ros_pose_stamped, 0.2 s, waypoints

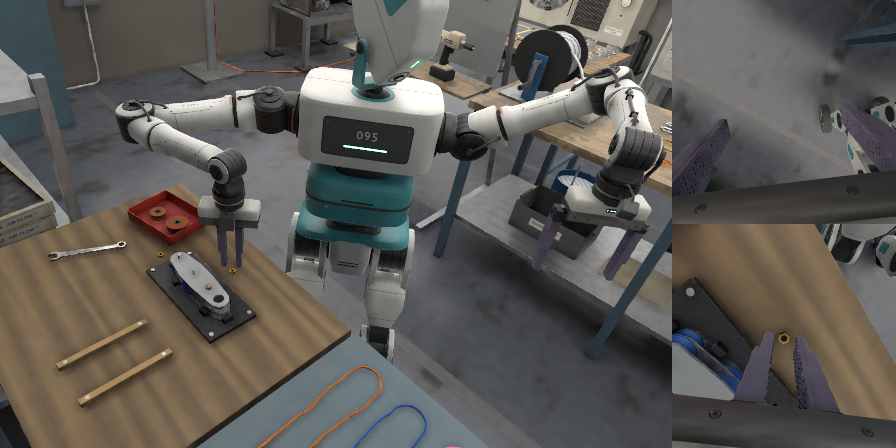R 305 -275 39, 1 0 -100, -11 99 0, 23. L 398 429 242, 0 0 -100, 0 -100 0, 128. Base. Camera 1155 -7 845, -79 -3 -61, -11 99 9
right_pose: {position: {x: 0.3051, y: -0.2751, z: 0.0394}, orientation: {x: -0.055, y: 0.999, z: 0.001, w: 0.003}}
right_gripper: {position: 0.0230}
left_pose: {position: {x: 0.3984, y: 0.4287, z: 0.2418}, orientation: {x: -1.000, y: -0.001, z: -0.001, w: 0.000}}
left_gripper: {position: 0.1280}
base: {forward: 0.0000, left: 0.0000, turn_left: 0.000}

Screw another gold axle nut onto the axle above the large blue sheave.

right_pose: {position: {x: 0.3051, y: -0.2751, z: 0.0214}, orientation: {x: -0.050, y: 0.999, z: 0.002, w: 0.001}}
left_pose: {position: {x: 0.3990, y: 0.4289, z: 0.2424}, orientation: {x: -1.000, y: -0.001, z: 0.000, w: 0.000}}
base: {forward: 0.0004, left: 0.0000, turn_left: 0.000}
